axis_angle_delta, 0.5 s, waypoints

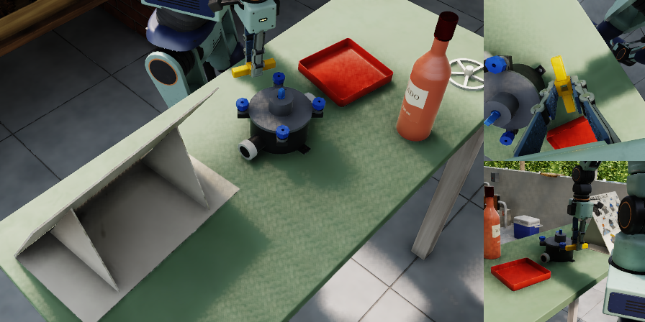R 243 -245 107, 0 0 -100, -66 75 0, 25. Camera 590 -1219 992, -23 60 -77, 93 36 0

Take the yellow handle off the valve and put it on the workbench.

position: -0.5 0.5 -8.1; rotation: 0.01 0.00 -1.00 11.1; gripper: 1.7
